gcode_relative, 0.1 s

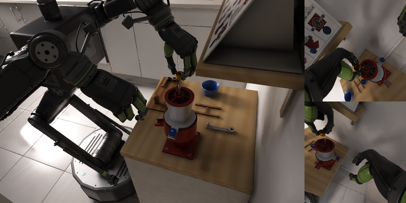R 465 -286 323, -1 18 -98, 100 1 0, 36, tips 15 21 124, 24 72 125, 6 72 125, -10 40 66, -22 39 60. L 543 -102 326, 2 1 -100, -95 32 -2, 22, tips 16 -27 124, 24 -64 125, 6 -63 125, -10 -41 60, -21 -40 54. Base. Camera 687 -588 686, -34 66 -68, 92 37 -10

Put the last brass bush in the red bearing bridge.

T2 G91 G1 X1.0 Y-2.3 Z-5.2 A0.0 B0.0 C0.0 S6.5
T2 M100 (ring) 0.0 -0.5 -1.0
